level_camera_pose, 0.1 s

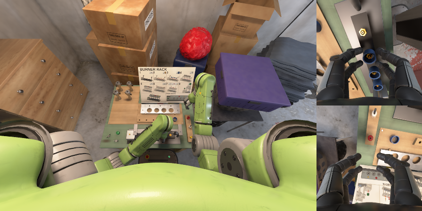R 234 663 352, 0 100 0, -98 0 -17, 35, tips 19 -26 146, 18 26 147, -18 26 147, -18 -26 146. L 27 751 166, 0 100 0, -27 0 -96, 30, tips 19 23 147, 18 -23 146, -18 -23 146, -18 23 146. Base. Head 0 62. Camera 806, 0 88 47, 100 0 0
R558666338500600500402500483035t500500500i500500500m500500500r500500500 L507688292500600500473500404030t500500500i500500500m500500500r500500500 B500500500 E500500

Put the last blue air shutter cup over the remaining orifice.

R552672334500600500402500520035 L505682293500600500469500405030
